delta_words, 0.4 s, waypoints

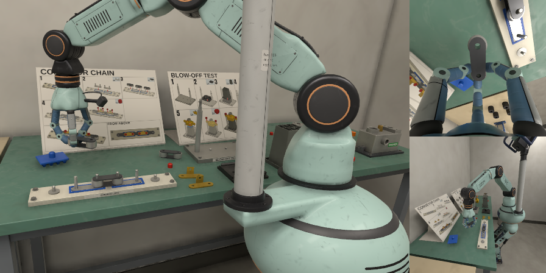R -345 289 778, 2 100 1, -58 2 -82, 21, tips 0 -18 145, 18 10 146, -15 9 145. Base. Camera 394, 2 31 95, 100 -7 0

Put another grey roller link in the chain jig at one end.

R left 8 down 19 near 88 tipnear 1 ccw 25 tipright 1 close 15t500520489i471485481m525486483 B500500500
